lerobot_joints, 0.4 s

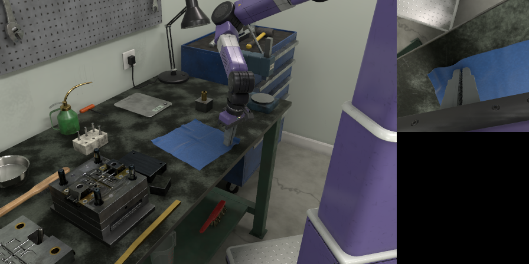R joints -41 68 -131 121 -137 80 -32, 284 309 21, 16 7 -98, -51 86 -2, 3. Torso joints 608. Camera -808 672 734, 84 -19 -51, -22 -98 1
{"j1.pos": -41.1, "j2.pos": 68.1, "j3.pos": -130.7, "j4.pos": 121.2, "j5.pos": -136.5, "j6.pos": 80.3, "j7.pos": -32.1, "grip.pos": 3, "t1.pos": 607.8}

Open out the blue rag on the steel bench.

{"j1.pos": -41.2, "j2.pos": 67.6, "j3.pos": -131.2, "j4.pos": 120.3, "j5.pos": -137.2, "j6.pos": 79.6, "j7.pos": -32.2, "grip.pos": 6, "t1.pos": 607.7}
